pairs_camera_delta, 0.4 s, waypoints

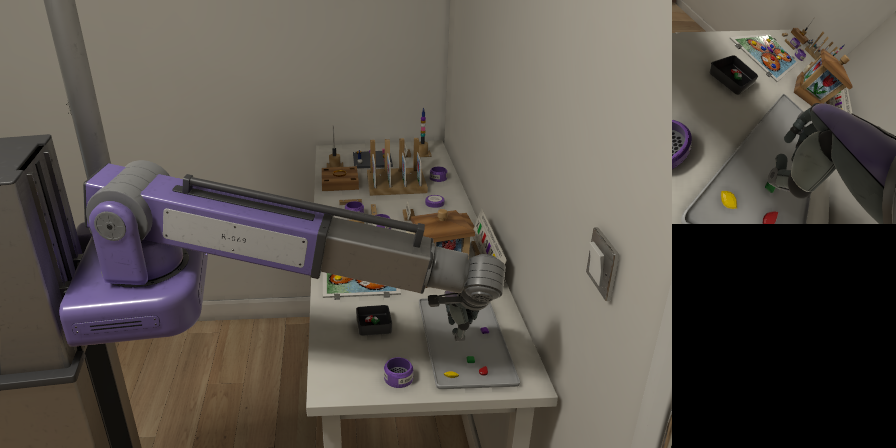R 245 220 1320, 3 88 47, -7 -47 88, 6, tips 18 30 104, 18 66 105, 6 36 87, -9 31 79, -18 32 70. Camera 887, -4 -88 -47

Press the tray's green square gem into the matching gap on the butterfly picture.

position x=+37 y=+34 z=-11 rotation rx=+0.1 ry=+6.3 rz=+3.0 grip=-1 thumb thumb_x=+0 thumb_y=+0 thumb_z=+1 index index_x=+0 index_y=+0 index_z=+0 middle middle_x=+0 middle_y=+0 middle_z=+0 ring ring_x=+0 ring_y=+0 ring_z=-1 little little_x=+0 little_y=+0 little_z=+0
